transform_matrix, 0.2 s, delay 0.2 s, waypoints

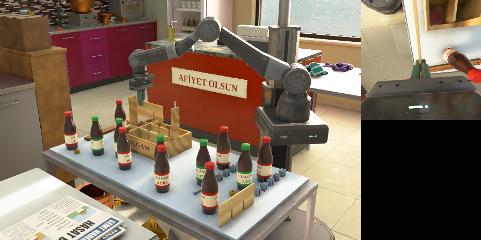R -153 -688 146, 1 0 -100, 70 -71 1, 4. Base. Camera 1703 -574 724, -94 4 -34, 5 100 -2
matrix: 0.711 0.703 0.006 -0.153 0.703 -0.711 -0.003 -0.688 0.002 0.006 -1.000 0.146; gripper: 0.004
base: 0.000 0.000 0.000

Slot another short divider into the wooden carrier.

matrix: 0.831 0.556 0.002 -0.133 0.556 -0.831 0.000 -0.679 0.002 0.001 -1.000 0.216; gripper: 0.000
base: 0.000 0.000 0.001
